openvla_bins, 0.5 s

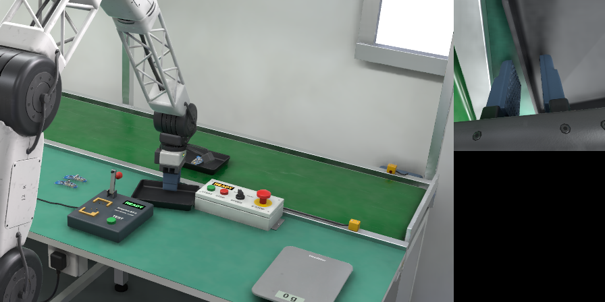R -151 89 1947, -8 94 33, -14 31 -94, 24. Camera 922, 6 -91 -42

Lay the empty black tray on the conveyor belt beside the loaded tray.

128 128 128 127 128 127 0
